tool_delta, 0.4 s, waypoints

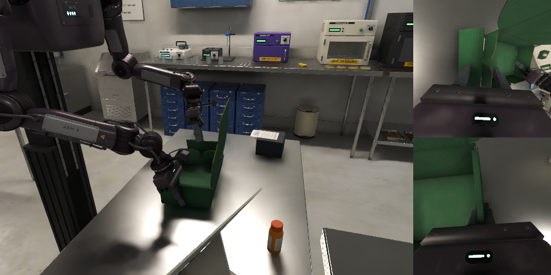R -81 523 659, 41 91 -9, -20 0 -98, 9. L -33 453 945, 17 80 -58, -16 -55 -82, 53. Base. Camera 544, -1 42 91, 100 1 0

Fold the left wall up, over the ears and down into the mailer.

R494495509501504500498 L498544530501500501503 B500500500
